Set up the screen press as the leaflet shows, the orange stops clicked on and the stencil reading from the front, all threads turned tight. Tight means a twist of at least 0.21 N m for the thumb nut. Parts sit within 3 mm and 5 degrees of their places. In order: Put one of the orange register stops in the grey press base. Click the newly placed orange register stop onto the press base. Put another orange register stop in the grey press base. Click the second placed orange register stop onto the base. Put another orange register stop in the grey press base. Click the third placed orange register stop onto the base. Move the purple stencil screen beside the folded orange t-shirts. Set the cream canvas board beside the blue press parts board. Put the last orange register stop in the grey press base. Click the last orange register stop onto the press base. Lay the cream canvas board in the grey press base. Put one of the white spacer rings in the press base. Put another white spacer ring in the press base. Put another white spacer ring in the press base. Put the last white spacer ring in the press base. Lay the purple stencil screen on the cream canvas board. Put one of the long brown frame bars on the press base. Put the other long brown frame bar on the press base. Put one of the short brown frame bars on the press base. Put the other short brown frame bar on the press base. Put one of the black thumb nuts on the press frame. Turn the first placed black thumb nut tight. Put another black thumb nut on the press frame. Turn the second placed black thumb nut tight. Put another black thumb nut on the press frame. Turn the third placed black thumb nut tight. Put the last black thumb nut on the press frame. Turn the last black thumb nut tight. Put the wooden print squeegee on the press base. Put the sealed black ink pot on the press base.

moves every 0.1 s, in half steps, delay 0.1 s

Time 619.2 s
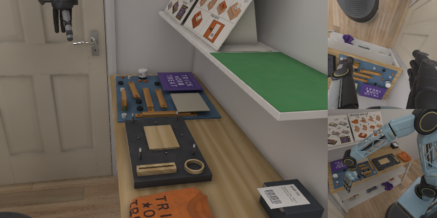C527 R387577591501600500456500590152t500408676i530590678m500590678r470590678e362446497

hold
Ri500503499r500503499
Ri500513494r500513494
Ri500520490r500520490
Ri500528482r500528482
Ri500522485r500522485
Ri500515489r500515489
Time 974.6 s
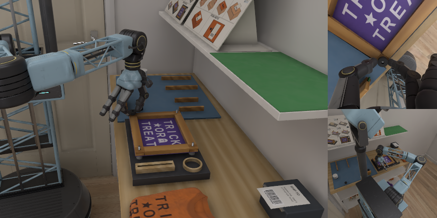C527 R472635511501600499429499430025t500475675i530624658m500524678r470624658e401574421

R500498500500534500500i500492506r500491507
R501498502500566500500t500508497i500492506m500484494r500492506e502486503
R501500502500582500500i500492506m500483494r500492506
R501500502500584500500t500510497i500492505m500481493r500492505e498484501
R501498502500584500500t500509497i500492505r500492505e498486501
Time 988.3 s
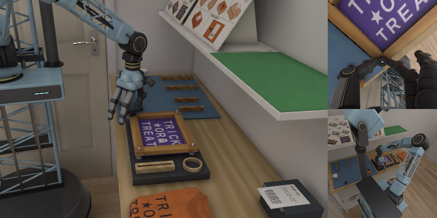C527 R472635512500600499441499419021t500476675i530595676m500521678r470595676e395504453

R500498500t500499500m500499500e500482519
Rm500501500e500482519
Re500484519
R500498500t500499500m500500499e498482520
Rm500501500e500484519
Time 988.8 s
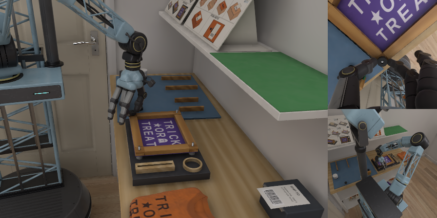C527 R472635511500600499441499420025t500474675i530595676m500523679r470595676e395501457

Rt500495500i500502499m500504500r500502499
Rt500493500i500515492m500506500r500516492
Ri500517491r500519489
Rt500497500i500517490r500516490
R500498500500494500500t500501500i500515489m500500499r500511492
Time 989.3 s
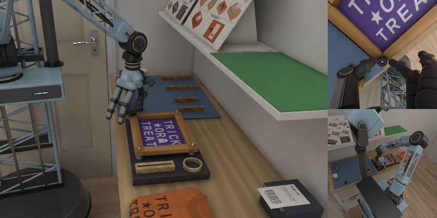C527 R472635511500600499440499420036t500469676i530606671m500528678r470607671e395499460

R500498500500464500500i500513490r500512490
R500498500502430499500i500510492m500499500r500510492e497528464
R499498498502414499500r500507494e497540453
R499500498500412500500e498542454
R500500500500412500500e501544458
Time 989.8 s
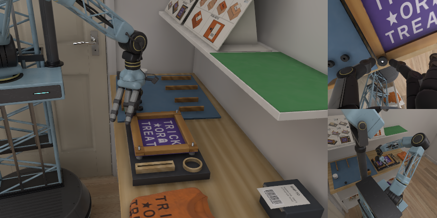C527 R472635511500600499480499402035t500470676i530623658m500529678r470623658e394504453

R501500502500418500500i500501499
R500502500500450500500e503526477
R500504500500482500500
hold
hold
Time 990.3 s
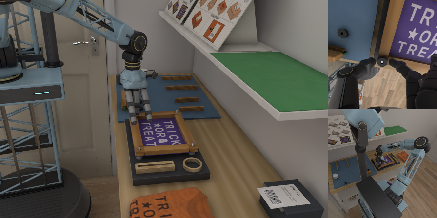C527 R473635512500600499535499406035t500470676i530624657m500528678r470624657e395512446

R498500501
hold
Rt500501500m500498500
Rt500504500m500495500
R501500502m500495500
Rt500504500m500495500
Rt500504500m500495500
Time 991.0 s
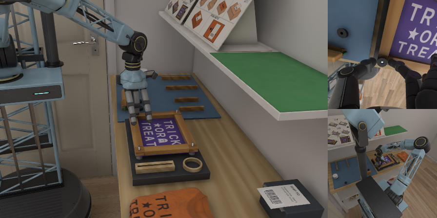C527 R472635512500600499535499406029t500472675i530624657m500525678r470624657e395512446

Rt500504501m500499500
R500498500t500499500m500499499
Rt500508497i500497503m500484494r500497503
Rt500517493i500494505m500470487r500493506
Rt500523490i500493506m500464483
R500498500500502500500t500522491i500492506m500466484r500492506
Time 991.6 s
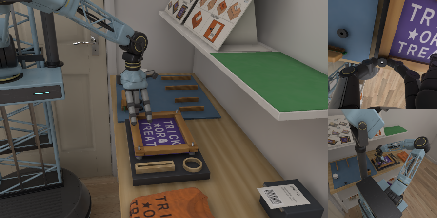C527 R473635512500600499535499406023t500475675i530622659m500521678r470622659e395512446

R500498500500508500500i500492506r500492506
R500498500500516500500i500492506m500467485r500492506
R498498501500518500500t500521492i500492505m500468485r500492505
R498498501500516500500t500520492i500492505m500469486r500492505
R500498500500514500500i500492505r500492505e499496503
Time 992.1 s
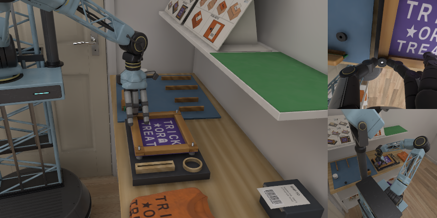C527 R473635512500600499526499403021t500476675i530611668m500521677r470610668e395510447

R500498500500512500500i500492505m500470486r500492505
Rt500519493i500492505r500493504
Ri500493504m500470487r500496502
Rr500498501
Rm500471487r500498501
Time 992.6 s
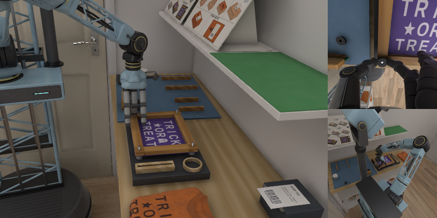C527 R473635512500600499519499402021t500476675i530599675m500521677r470600675e395510448

R498498501500504500500
R500498500500514500500
R501498502500524500500t500518493
R501498502500526500500e501490509
R500500500500524500500t500517493m500472488r500499500
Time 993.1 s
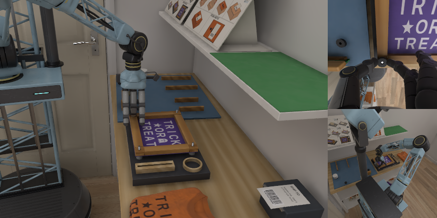C527 R473635512500600499510499401021t500476675i530597676m500521678r470598675e395508449

R498500501500520500500
R498500501500516500500r500499500
R500500500500510500500r500498501
hold
hold
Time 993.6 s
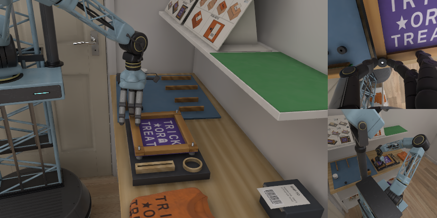C527 R473635512500600499495499400021t500477675i530597676m500521678r470596676e395506451

R501498502500508500500
R501498502500514500500
R501500502500516500500e500496504
R501500502500516500500
R501500502500512500500
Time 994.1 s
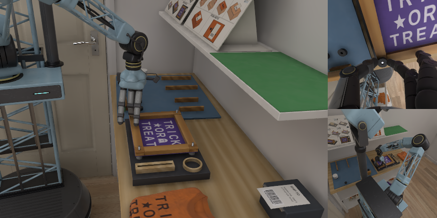C527 R473635512500600499488499401021t500477675i530597676m500522678r470595677e395505452

R499500503500510500500
hold
hold
R501498502t500512496m500478492
Rt500504499m500492498
Rt500499500m500499500
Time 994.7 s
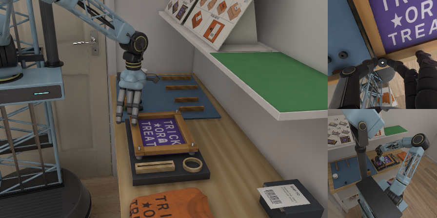C527 R473635512500600499482499402022t500477675i530597676m500522678r470595677e395504453

Rm500500499
R501498502t500499500m500500499
Rt500499500m500500499
Rt500497500m500501500
Rt500494500i500509495m500504499r500510495
Ri500516490m500505499r500517491
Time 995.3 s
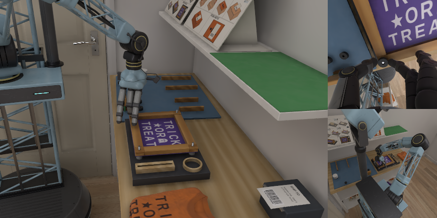C527 R473635512500600499481499402028t500474675i530597676m500526678r470595676e395504454

Rt500496501i500516490r500517490
R500498500i500516489m500502500r500515490
R500486500t500497501i500513490m500502501r500511492
R500472504500494500500t500497500i500510492r500511491e489494497
R501468513500476500500i500506495m500501500r500508493e492502491
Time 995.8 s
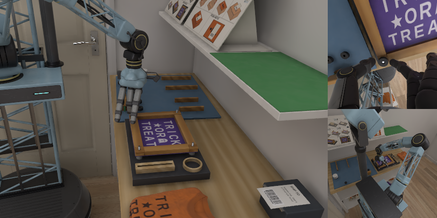C527 R473633512500600499482499402038t500469676i530620661m500531678r470618663e395504454

R502474522500456500500i500504497e500512488
R503486533500436500500r500505496e514524485
R505498539500424500500e526536482
R506506541501420502500r500503497e534542482
R505508544501420502500e535544484
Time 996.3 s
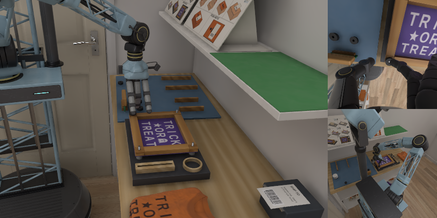C527 R474629520501600499534498406041t500467676i530625657m500531678r470624657e397508451

R505506544500420500500e534544487
R504506542500420500500e536544490
R504508542500420500500e535544493
R505508544502420499500e536544495
R506508541500420500500e536542497
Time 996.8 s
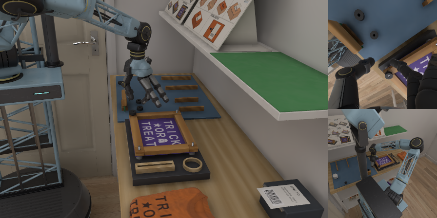C527 R476631531501600499589499455041t500467676i530625657m500531678r470625657e406520448

R506506541500420500500e538542501
R504506542500420500500e537542504
R504506542500422500500e536540506
R505508539500424500500e536538509
R504510537500428500500e534536510
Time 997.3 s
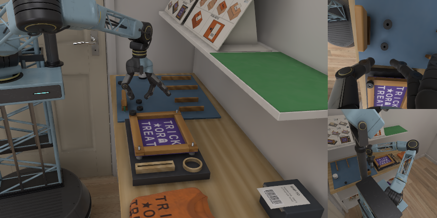C527 R477632543501600499596500528041t500467676i530625657m500531678r470625657e416531448

R502516531500440500500e529534510
R503522524500454500500e526532508
R502526515500474500500
R500526507500490500500
R498518501
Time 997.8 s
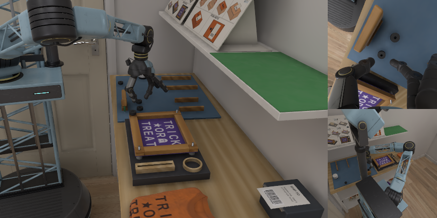C527 R478638549501600499576500565041t500467676i530625657m500531678r470625657e424540451

R499510498
R499504498
hold
hold
R499508498
R499518498
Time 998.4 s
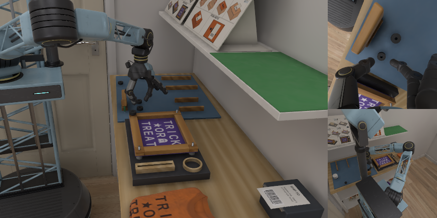C527 R478640549501600499575500566041t500467676i530625657m500531678r470625657e425541451

R497528499e507520496
R497534499
R499532498
R500520500
R500510500
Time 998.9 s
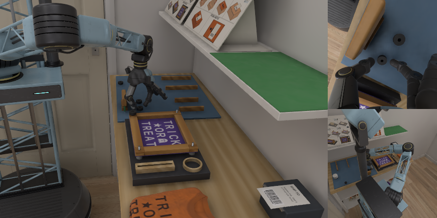C527 R477647549501600499576500566041t500467676i530625657m500531678r470625657e427545451

R500506500
hold
hold
Rt500501500m500499500
Rt500505500m500495500
hold
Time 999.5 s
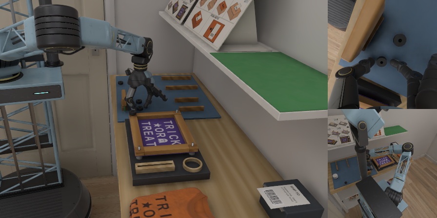C527 R477649549501600499575500566040t500467676i530625657m500531678r470625657e427546451

Rt500505500m500495500
Rt500505500m500495500
Rt500505500m500496500
Rt500505500m500496500
Rt500501500m500498500
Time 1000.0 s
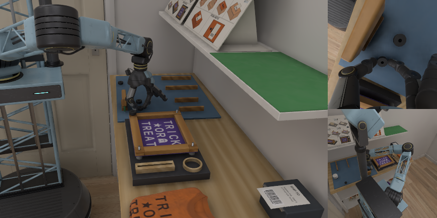C527 R477649549501600499575500566027t500474676i530625657m500525678r470625657e427546451

Rt500503499i500498502m500494498r500497503
Rt500505498i500494505m500489496r500493506
Rt500507498i500491508m500488496
Rt500508497i500492507m500488496r500492506
Ri500492506r500492506
Ri500492506r500492506
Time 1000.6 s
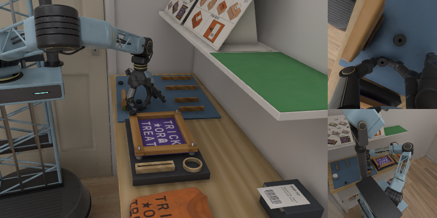C527 R477649549501600499575500566025t500475676i530617664m500523678r470617663e427546451

Rt500507498i500493505r500492505
R500498500r500492505
R500486500r500492505
R500470500r500492505e491488496
R499446498500498500500r500492505e485478495
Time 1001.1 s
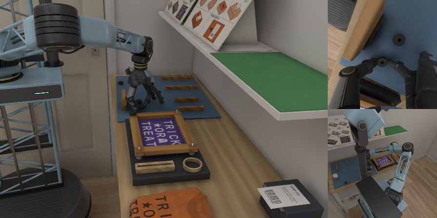C527 R478647549501600499575500566025t500475675i530606671m500523678r470605671e427545451

R499426491500494500500e476468491
R503420461500478500500e458472472
R503430426501460502500e443486450
R505456399501448502500r500500499e435508434
R505482390500442500500e436526431
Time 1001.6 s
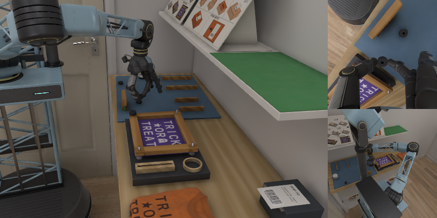C527 R478629538501600499560500580025t500475675i530606671m500523678r470598676e417539445

R505498388498440501500e438536435
R506502385498440501500r500497501e439536441
R505502388498442501500e440534445
R506502389500442500500e441532451
R506500392500442500500e442530458
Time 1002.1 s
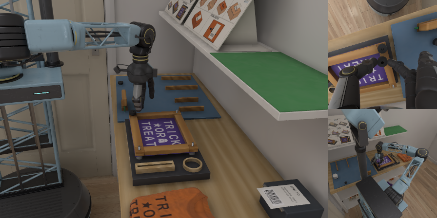C527 R480628508500600500509500600025t500475675i530606671m500523678r470596676e400548427

R506500392497444499500e448530463
R506500392497444499500e450528467
R506502392497442499500e452528470
R506502392497442499500e454526474
R505500395499444498500e456522477
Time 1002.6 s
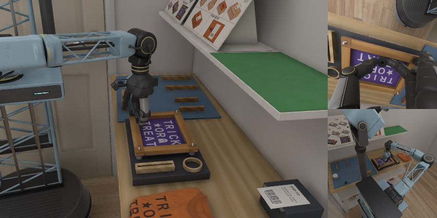C527 R482628478500600499456501590025t500475675i530606671m500523678r470595676e386556417

R505500395500444500500e463524480
R504502405498448501500e470520485
R504504421497456499500e477520488
R504506444497468499500
R504508463497482499500
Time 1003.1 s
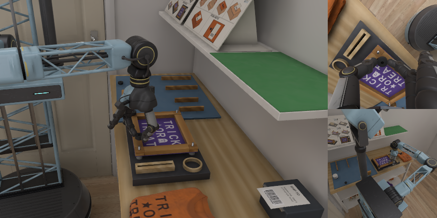C527 R483628454500600500420500561025t500475675i530606671m500523678r470595676e376563411

R501510483497490499500
R500508496
R500506500500500500500
hold
hold
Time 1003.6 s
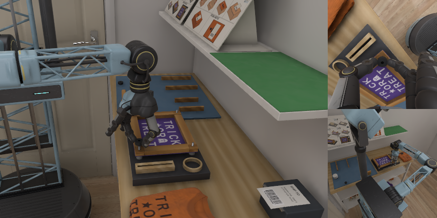C527 R484631450500600499417500555025t500475675i530606671m500523678r470595676e375564411

hold
R500500500
R500502500
R500506500
R500508500
R500508500
R500508500
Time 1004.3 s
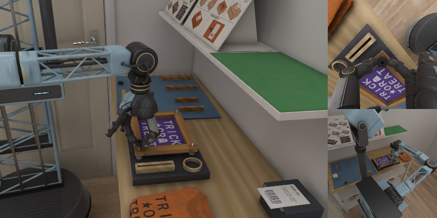C527 R484632450500600499417501555025t500475675i530606671m500523678r470595676e375565411

R500510500
R500510500e499510498
R500508500e499510498
Re499506498
hold
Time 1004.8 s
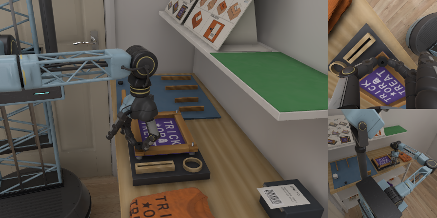C527 R484634450500600499417501555025t500475675i530606671m500523678r470595676e375567410

hold
R500500500500506500500
R500500500500536500500
R500502500500566500500e498490501
R500500500500578500500
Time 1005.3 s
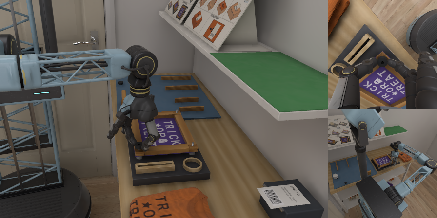C527 R484634450500600499423501564025t500475675i530606671m500523678r470595676e375566411

R500500500500580500500e499486503
R500500500499582498500e497486502
R500500500500582500500e499486503
R500500500500582500500e499484503
R501502502500582500500
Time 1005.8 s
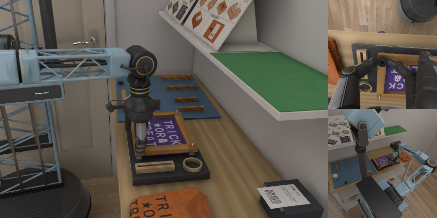C527 R484634450500600499488501599025t500475675i530606671m500523677r470595676e375562411

R500500500500582500500e500482504
R500500500500582500500
R500502500500582500500e498482504
R501500502500582500500e500482504
R502500499502582499500e500484504
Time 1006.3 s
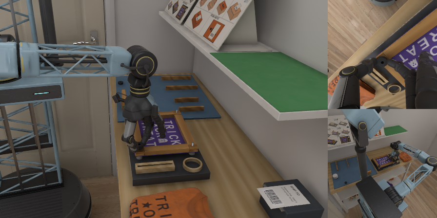C527 R484634450500600499561501579025t500475676i530606671m500523677r470595676e375556413

R500500500500582500500e499480505
R500500500500584500500
R500502500500584500500e501480506
R500500500499584498500
R502500499500586500500e500476507
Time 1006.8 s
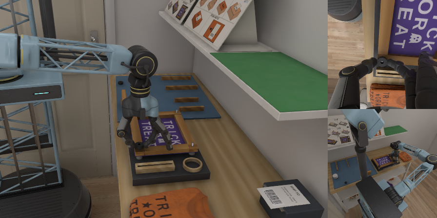C527 R484634450500600499599500514025t500474676i530606671m500523677r470595676e375550414

R501500502500586500500
R500502500502584499500e501476509
R500500500501584497500e501478509
R502502499500586500500e502476511
R501502502500586500500e505472513
